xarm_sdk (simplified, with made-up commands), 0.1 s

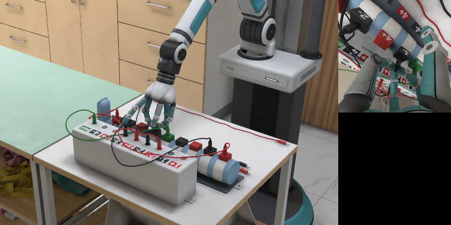R 702 -25 111, 43 0 -90, 22 97 10, 0, tips 0 -7 133, 90 -29 145, 5 5 135, -6 5 134, -91 -29 145. Base. Camera 1972 957 1006, -72 -52 -46, -59 81 1
arm.set_servo_cartesian([702.1, -24.8, 111.4, 173.5, 25.0, 164.3])
arm.set_gripper_position(0)
arm.move_thumb(0.0, -6.9, 133.2)
arm.move_index(90.0, -29.3, 145.0)
arm.move_middle(4.9, 5.2, 134.7)
arm.move_ring(-5.7, 4.8, 134.1)
arm.move_little(-90.7, -29.3, 144.6)
base.move(0.0, 0.0, 0.0)

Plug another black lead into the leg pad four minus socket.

arm.set_servo_cartesian([699.3, -24.4, 96.9, 173.6, 24.4, 164.4])
arm.move_thumb(0.0, 2.2, 126.2)
arm.move_index(89.7, -29.1, 145.2)
arm.move_middle(-1.6, -2.4, 128.1)
arm.move_ring(2.0, -2.5, 128.9)
arm.move_little(-88.7, -29.3, 144.6)
